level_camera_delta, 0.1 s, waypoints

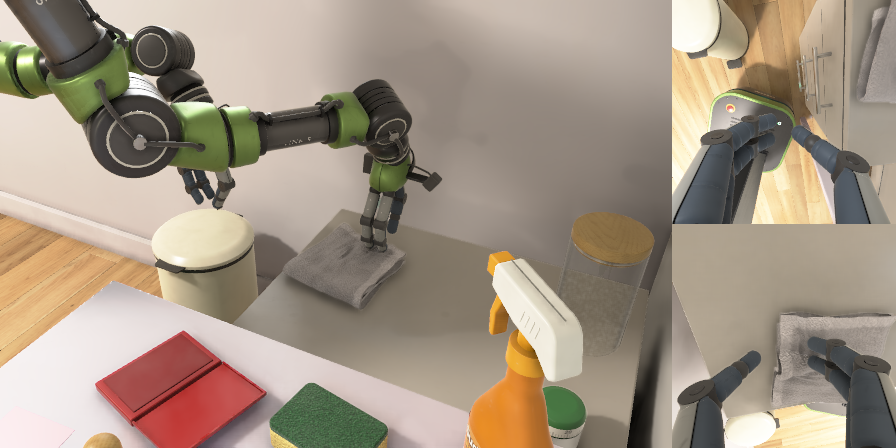R 81 590 873, -5 99 -11, -45 -12 -88, 51, tips 0 -34 145, 12 34 146, -12 33 146. L -206 527 888, 0 100 0, 75 0 -66, 16, tips 0 17 146, 12 -16 147, -12 -16 146. Camera 639, 0 55 84, 100 0 0

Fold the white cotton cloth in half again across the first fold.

R492484502512500494499t500500500i500500500m500500500 L500500500499500500501t500500500i500500500m500500500
